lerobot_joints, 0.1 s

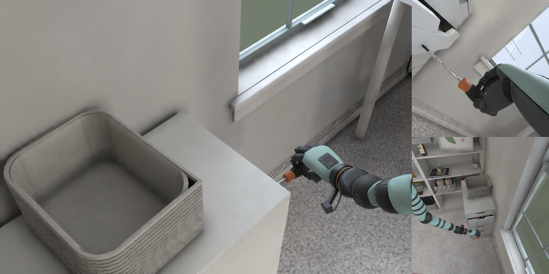R joints 3 -9 55 10 20 -3, 374 -62 20, 45 -22 -87, 88 -6 47, 23, tips 15 35 124, 23 73 125, 5 72 125, -13 67 122, -32 68 109. Torso joints 408. Camera -56 662 1011, 51 -46 -73, -68 -73 -2
{"j1.pos": 3.3, "j2.pos": -9.2, "j3.pos": 54.5, "j4.pos": 9.8, "j5.pos": 20.2, "j6.pos": -2.6, "grip.pos": 24, "thumb_x.pos": 14.9, "thumb_y.pos": 34.9, "thumb_z.pos": 123.5, "index_x.pos": 22.9, "index_y.pos": 73.4, "index_z.pos": 125.4, "middle_x.pos": 5.0, "middle_y.pos": 72.5, "middle_z.pos": 125.3, "ring_x.pos": -12.5, "ring_y.pos": 66.8, "ring_z.pos": 121.8, "little_x.pos": -32.4, "little_y.pos": 67.8, "little_z.pos": 109.5, "t1.pos": 408.4}

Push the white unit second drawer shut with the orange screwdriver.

{"j1.pos": -6.3, "j2.pos": -9.1, "j3.pos": 53.9, "j4.pos": 18.7, "j5.pos": 19.0, "j6.pos": 4.4, "grip.pos": 8, "thumb_x.pos": 22.0, "thumb_y.pos": 71.9, "thumb_z.pos": 104.4, "index_x.pos": 20.9, "index_y.pos": 48.0, "index_z.pos": 117.3, "middle_x.pos": 5.0, "middle_y.pos": 56.3, "middle_z.pos": 119.5, "ring_x.pos": -12.6, "ring_y.pos": 66.7, "ring_z.pos": 121.8, "little_x.pos": -32.6, "little_y.pos": 67.8, "little_z.pos": 109.5, "t1.pos": 408.4}
